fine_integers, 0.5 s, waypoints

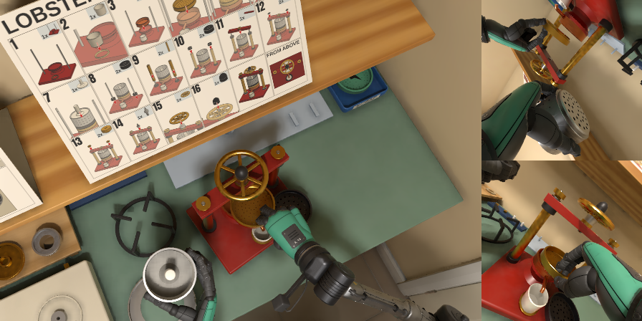R 536 -161 126, 44 2 -90, 89 5 44, 0, tips 15 40 123, 24 54 125, 6 54 125, -10 42 56, -22 42 51. L 537 64 214, 94 26 23, -27 96 0, 96, tips 15 8 124, 21 -104 125, 4 -102 126, -12 -102 123, -28 -105 101. Base. Camera 384 9 1191, 27 -18 -95, -54 -84 1
53602,-16136,12554,19172,20188,4684,0,1516,4027,12347,2353,5394,12527,601,5421,12519,-1036,4247,5597,-2187,4181,5059,53728,6435,21362,-1786,13337,2313,9600,1474,846,12402,2099,-10386,12463,437,-10184,12580,-1209,-10197,12268,-2808,-10482,10131,0,0,0

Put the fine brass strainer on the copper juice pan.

57493,-15534,11742,19134,20173,4785,49,1715,5704,11695,2153,4455,12153,537,4512,12028,-1059,4270,5583,-2114,4103,5123,53695,6413,21475,-1779,13321,2307,8091,1095,-3163,12606,2039,-8367,12864,467,-8386,12578,-1178,-9350,12427,-2799,-10489,10126,3,3,0
